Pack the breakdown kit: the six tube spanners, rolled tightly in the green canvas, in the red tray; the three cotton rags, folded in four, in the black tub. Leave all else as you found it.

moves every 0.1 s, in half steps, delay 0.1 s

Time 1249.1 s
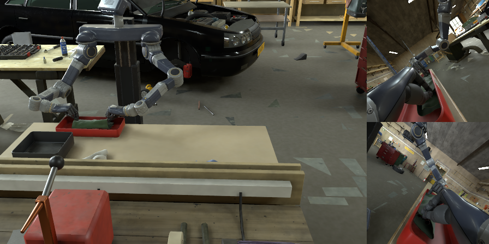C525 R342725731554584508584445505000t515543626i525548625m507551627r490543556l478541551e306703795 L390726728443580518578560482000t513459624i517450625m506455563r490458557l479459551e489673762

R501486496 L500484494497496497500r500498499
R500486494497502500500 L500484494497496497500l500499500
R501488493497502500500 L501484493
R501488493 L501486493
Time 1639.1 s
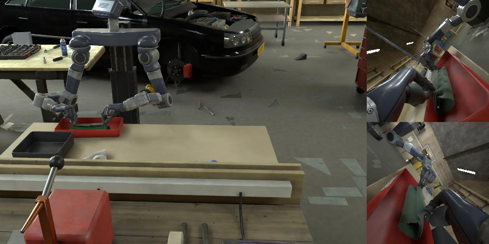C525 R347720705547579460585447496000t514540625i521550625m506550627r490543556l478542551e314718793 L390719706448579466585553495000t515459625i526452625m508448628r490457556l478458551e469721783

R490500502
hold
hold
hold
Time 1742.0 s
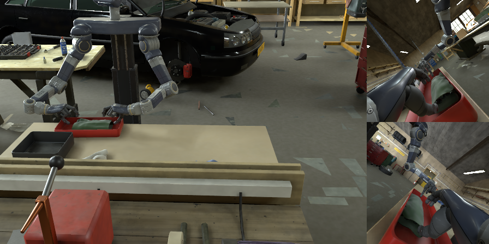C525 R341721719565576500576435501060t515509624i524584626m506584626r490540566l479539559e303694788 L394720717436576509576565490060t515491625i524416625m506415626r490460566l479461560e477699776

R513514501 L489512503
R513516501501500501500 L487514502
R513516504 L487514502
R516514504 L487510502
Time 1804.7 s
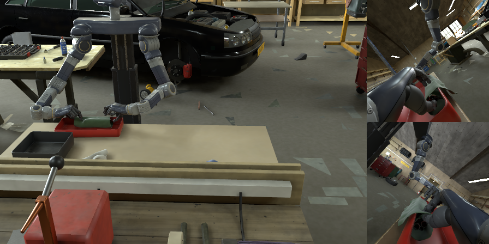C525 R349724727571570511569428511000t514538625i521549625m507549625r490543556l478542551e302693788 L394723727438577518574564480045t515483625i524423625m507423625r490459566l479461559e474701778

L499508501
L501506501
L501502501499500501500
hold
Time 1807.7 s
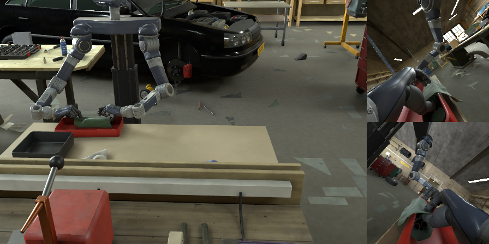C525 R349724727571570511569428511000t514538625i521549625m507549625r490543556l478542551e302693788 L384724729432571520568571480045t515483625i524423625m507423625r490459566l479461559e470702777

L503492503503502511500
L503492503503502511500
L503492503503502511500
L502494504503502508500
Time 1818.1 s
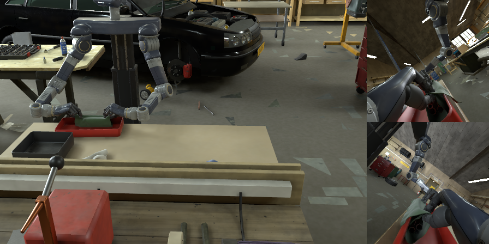C525 R349720726571569511569428511000t514538625i521550625m507549626r490543556l478542551e302693788 L387721727423562518560579487000t516468624i524456624m508453625r490457556l478459551e470703781

R500492500 L503492500
R500492500 L501494501
R500492500 L501494501
R500492500 L503492500
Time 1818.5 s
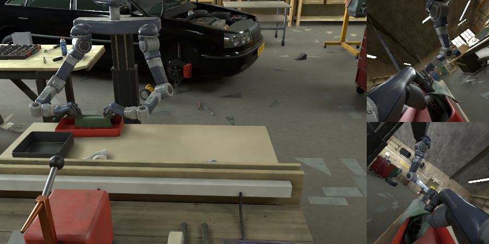C525 R349719725571569511569428510000t514538625i521550625m507549626r490543556l478542551e301692788 L387719727423562518560579487000t516468624i524456624m508453625r490457556l478459551e470703780

R500490500 L501492499
L501492499t502478492i496507497m497510494
R501492501 L503492500t502474490i495509496m497512493
R501492501 L503492500t503471488i495510495m497514492
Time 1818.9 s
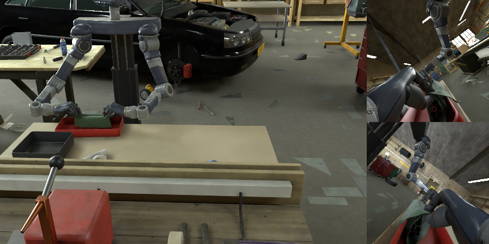C525 R349718725571569511569428511000t514538625i521550625m507549626r490543556l478542551e300692787 L387718726423562518560579487000t515468624i524456624m507454625r490457556l478459551e470703780

Lt504467485i494512494m497515490
R499494501 Lt505464483i494514493m497516489
L501496501t505462481i494515491m498517488
Li494514492
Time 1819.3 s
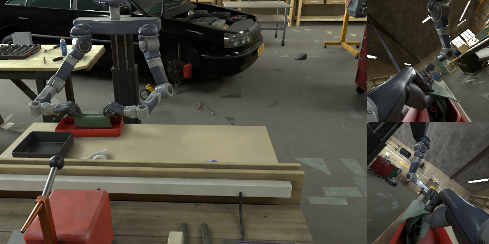C525 R349717725571569511569428511000t514538625i521550625m507549626r490543556l478542551e300691787 L387718726423562518560579487000t515468624i523456623m506455625r490457556l478459551e470703780

hold
hold
hold
hold
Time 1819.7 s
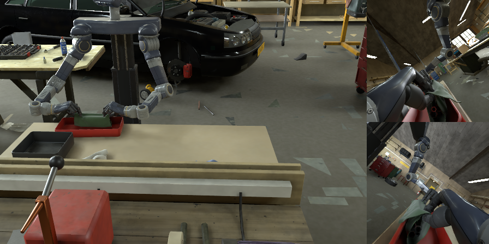C525 R349717725571569511569428511000t514538625i521550625m507549626r490543556l478542551e300691787 L387717726423562518560579487000t514467624i523456624m506455625r490457556l478459551e470703780

R500496500 L503496500
R501494496 L503494497
R501490493 L502490491
R500488492 L501488490
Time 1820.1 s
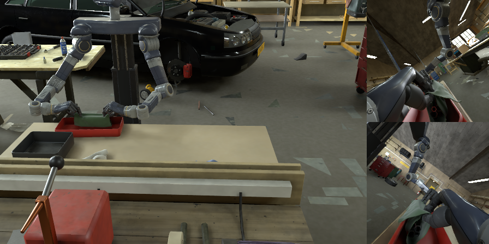C525 R349717724571569511569428511000t514538625i521550625m507549625r490543556l478542551e300691786 L387717725423562518560579487000t514467624i523456624m506455625r490457556l478459551e470702778

R500488492 L501490490
R500490492 L502490491
R500488492 L502488491
R498486490 L502488491
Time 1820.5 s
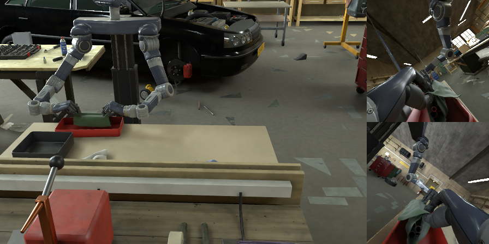C525 R349715721571570511569428511000t514538625i521550625m507549626r490543556l478542551e300690784 L387715722423562518560579487000t514467624i523456624m506455625r490457556l478459551e471701775

R498488490 L501488490
R500490492 L502488489
R501490490 L502490489
R500490489 L501492490
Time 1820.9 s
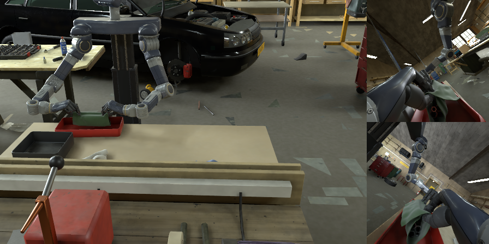C525 R349713719571569511569428511000t514538625i521550625m507549626r490543556l478542551e299688781 L387713719423562518560579487000t514467624i523456624m506455625r490457556l478459551e471700773

R498490490 L501490490
R500492492 L502490489
R500492489 L502492489
R500492489 L502494489
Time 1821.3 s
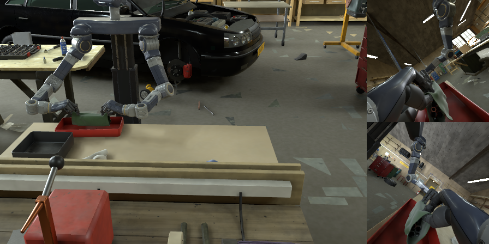C525 R349711716571569511569428510000t514538625i521550625m507549626r490543556l478542551e299687778 L386712717423562518560579487000t514467624i523456624m506455625r490457556l478459551e471698770

R500492489 L502494489
R500492489 L502494489
R500494489 L502492489e505490483
R500494489 L502492489e505490483
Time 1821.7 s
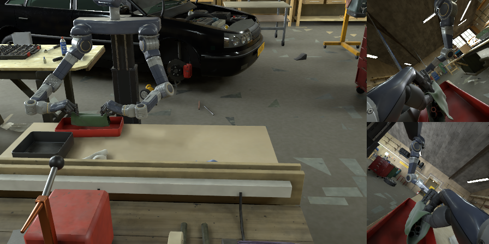C525 R348710713571569511569428510000t514538625i521550625m507549626r490543556l478542551e299685775 L386711714423561518560579487000t514467624i523456624m506455625r490457556l478459551e472697766

R498494490 L502494489e501492484
R500494492 L501494490e499492486
R500494494 L501496493e500492489
R500494497 L503498497
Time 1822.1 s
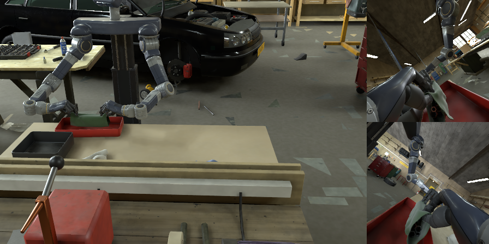C525 R348710710571569511569428510000t514538625i521550625m507549626r490543556l478542551e300684773 L386710711423562518560579487000t514467624i523456624m506455625r490457556l478459551e472695764

R500496500 L503496500
hold
hold
hold
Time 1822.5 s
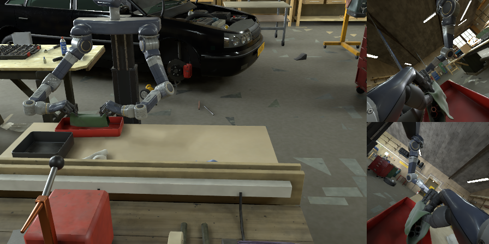C525 R348710710571569511569428511000t514538625i521550625m507549626r490543556l478542551e300684772 L386710710423562518560579487000t514467624i523456624m506455625r490457556l478459551e471695763

hold
hold
hold
R502500504 L502500504
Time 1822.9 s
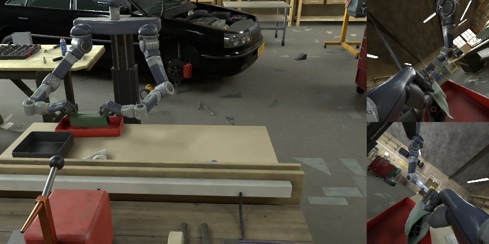C525 R348710710571569511569428510000t514538625i521550625m507549626r490543556l478542551e300684773 L386710710423562518560579487000t514467624i523456624m506455625r490457556l478459551e471695763

R500504506 L503504506
R500506506 L503506506
R500508506 L503508506
R502510507 L502510507
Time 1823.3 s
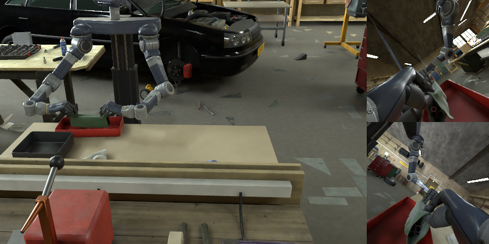C525 R348711710571569511569428510000t514538625i521550625m507549626r490543556l478542551e300684773 L386711711423562518560579487000t514467624i523456624m506455625r490457556l478459551e471696764

R500510508e497498500 L503510508
R500510508e497496500 L503508508
R500508506 L503508506
R500508508 L505508507
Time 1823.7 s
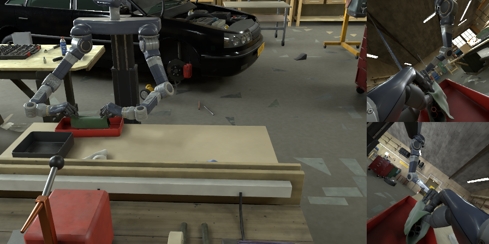C525 R348714711571569511569428510000t514538625i521550625m507549626r490543556l478542551e300685774 L386714712423562518560579487000t514467624i523456624m506455625r490457556l478459551e471696765

R502508510 L503508508
R500506511 L503506511
R499504513 L502504513
R501502514 L503502514
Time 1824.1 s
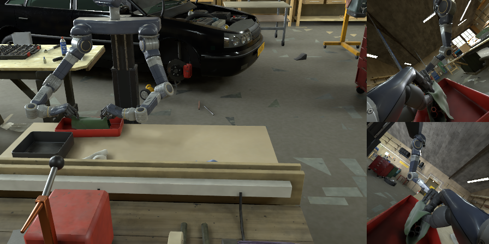C525 R348716713571569511569428510000t514538625i521550625m507549626r490543556l478542551e300686775 L386716714423562518560579487000t514467624i523456624m506455625r490457556l478459551e471697767

R501502514 L503500514
R501500514 L503500514
R501498514 L502498515
R501498514 L503498514
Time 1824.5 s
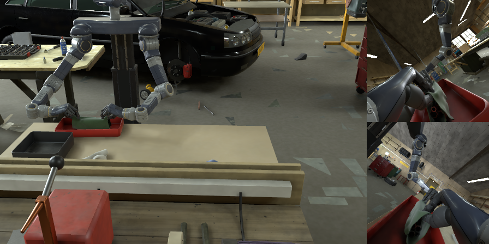C525 R349717716571569511569428510000t514538625i521550625m507549626r490543556l478542551e300687778 L386717716423562518560579487000t514467624i523456624m506455625r490457556l478459551e471699770

R502498515 L503498514
R502498515 L504498517
R501498514 L504498517
R501498514 L503498514
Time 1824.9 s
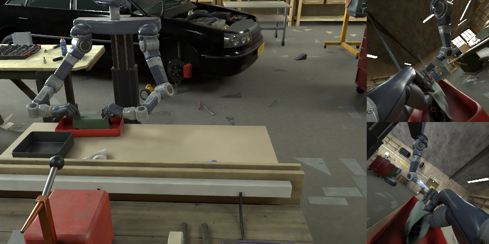C525 R349717718571569511569428511000t514538625i521550625m507549626r490543556l478542551e300689781 L387717719423562518560579487000t514467624i523456624m506455625r490457556l478459551e471700773

R499498516 L503500514
R501498514 L503498514
R502500513 L503498514
R500498511 L503498511e506502505
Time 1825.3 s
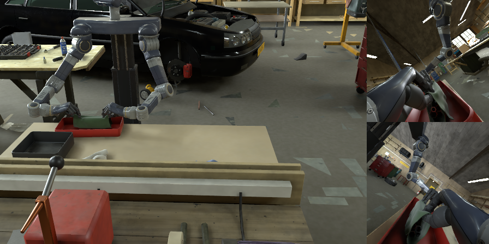C525 R349717721571569511569428510000t514538625i521550625m507549626r490543556l478542551e301690784 L387717722423562518560579487000t514467624i523456624m506455625r490457556l478459551e470701776

R500498508 L502498507e507500501
hold
hold
hold
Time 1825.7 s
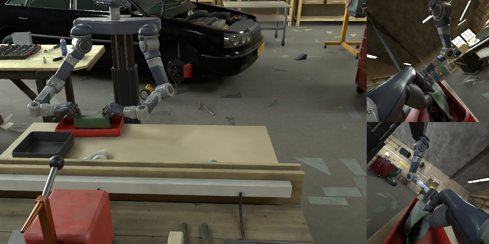C525 R349718722571569511569428510000t514538625i521550625m507549626r490543556l478542551e301691785 L387717723423562518560579487000t514467624i523456624m506455625r490457556l478459551e471701776

hold
hold
hold
hold
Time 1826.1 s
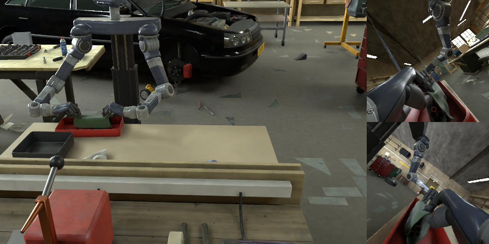C525 R349718722571569511569428510000t514538625i521550625m507549626r490543556l478542551e301691785 L387717723423562518560579487000t514467624i523456624m506455625r490457556l478459551e471701776

hold
hold
hold
R500496506 L503498506
hold
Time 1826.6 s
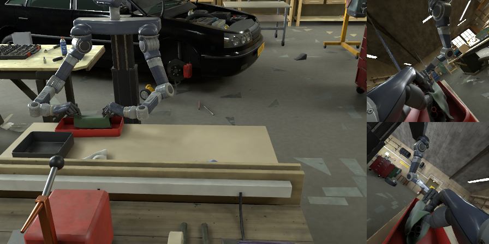C525 R349718722571569511569428511000t514538625i521550625m507549626r490543556l478542551e301691785 L387717723423562518560579487000t514467624i523456624m506455625r490457556l478459551e471702776

R500498508 L503496508
R500498511e496498504 L503496511
R500498511e495498506 L503498511
R502496510 L503498511
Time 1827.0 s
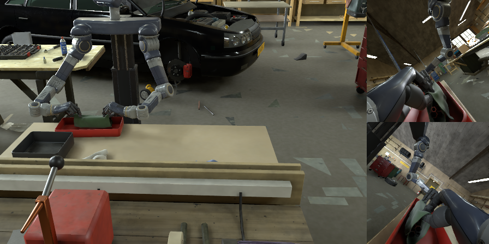C525 R349718724571569511569428511000t514538625i521550625m507549626r490543556l478542551e300691786 L387717724423562518560579487000t514467624i523456624m506455625r490457556l478459551e471702778

R502496510 L503498511
R500498511 L502498510
R500498511 L502498510
R499496510 L503496511
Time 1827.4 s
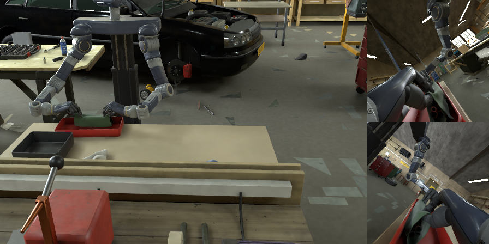C525 R349718725571570511569428510000t514538625i521550625m507549626r490543556l478542551e301692788 L387717726423562518560579487000t514467624i523456624m506455625r490457556l478459551e470703780

R500496508 L503496511
R502498510 L502498510
R502500510 L503500508
R502500510 L505500510
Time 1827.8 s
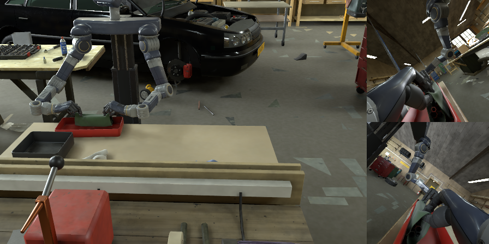C525 R349718727571569511569428510000t514538625i521550625m507549626r490543556l478542551e301693790 L387717728423562518560579487000t514467624i523456624m506455625r490457556l478459551e470704782

R500502508 L503502508
R499504507 L502504507
R499504504 L502506504
R500504503 L503504503
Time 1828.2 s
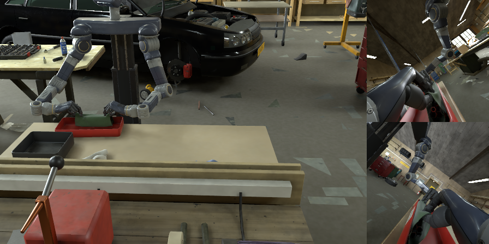C525 R349719728571569511569428511000t514538625i521550625m507549626r490543556l478542551e301693791 L387718729423562518560579487000t514467624i523456624m506455625r490457556l478459551e469704784

L503502503
R500500503 L503502503
R500500503
hold
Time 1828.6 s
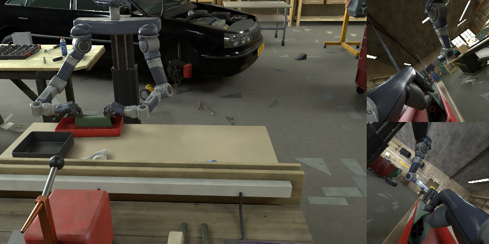C525 R349719728571569511569428511000t514538625i521550625m507549626r490543556l478542551e301693791 L387719729423562518560579487000t515467624i523456624m506455625r490457556l478459551e469704784

hold
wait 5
L501500501
R500500503 L501502501
R500502503 L503502503
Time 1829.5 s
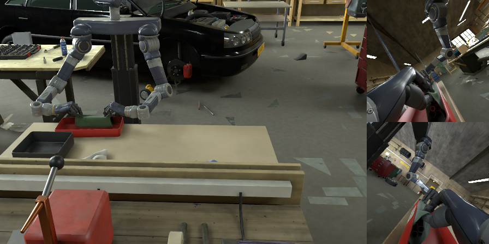C525 R349719728571569511569428511000t514538625i521550625m507549626r490543556l478542551e302694791 L387719729423562518560579487000t515467624i523456624m506455625r490457556l478459551e469704784

R502504504 L503504503
R502504504 L503506503
R500504503 L501504501
R500504503 L501504501
